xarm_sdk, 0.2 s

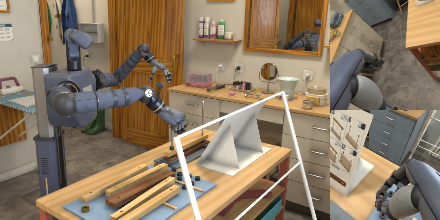R 617 -284 206, 14 42 -90, 96 -30 1, 7, tips 15 31 124, 15 61 125, 7 45 63, -10 41 57, -22 41 51. L 418 446 278, 0 0 -100, -100 0 0, 96, tips 15 12 123, 21 -106 124, 4 -106 125, -13 -107 122, -28 -104 102. Base. Camera 760 -1720 687, -14 96 -26, 99 14 0
right.set_servo_cartesian([616.6, -284.5, 205.7, 179.3, -26.3, 73.1])
right.set_gripper_position(63)
right.move_thumb(15.4, 30.9, 124.1)
right.move_index(15.4, 61.0, 125.3)
right.move_middle(6.9, 45.0, 62.7)
right.move_ring(-9.9, 41.2, 56.6)
right.move_little(-21.6, 41.2, 51.3)
left.set_servo_cartesian([417.5, 445.5, 278.0, 179.9, 0.0, -90.0])
left.set_gripper_position(850)
left.move_thumb(15.1, 12.0, 123.1)
left.move_index(21.1, -105.6, 124.2)
left.move_middle(4.0, -106.2, 125.3)
left.move_ring(-12.6, -106.9, 121.5)
left.move_little(-28.2, -104.4, 102.2)
base.move(0.0, 0.0, 0.0)

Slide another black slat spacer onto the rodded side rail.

right.set_servo_cartesian([577.6, -251.8, 244.5, 180.1, -26.1, 71.2])
right.set_gripper_position(0)
right.move_thumb(16.3, 44.6, 119.5)
right.move_index(17.4, 47.9, 121.4)
right.move_middle(6.9, 45.1, 62.7)
right.move_ring(-10.0, 43.1, 55.7)
right.move_little(-21.6, 42.1, 50.3)
left.set_servo_cartesian([417.5, 445.7, 278.1, 180.0, 0.0, -90.0])
base.move(0.1, 0.0, 0.0)
